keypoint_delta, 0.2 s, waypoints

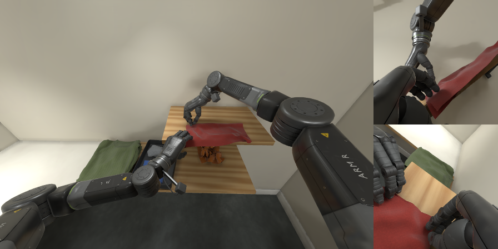R 28 353 511, 2 100 0, -100 2 7, 0, tips 13 39 123, 23 53 127, 3 53 125, -13 54 122, -28 56 109. L 2 389 388, 40 60 69, -30 80 -52, 56, tips 15 -11 125, 21 -82 126, 4 -82 125, -12 -82 122, -27 -81 111. Base. Head 0 35. Camera 707, 0 58 81, 100 0 0

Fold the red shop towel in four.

R503493501524501497464500501t501483500i501518500m501512500r500514500l501514500 L500498503498504493499515493t500500500l499497498 B500500500
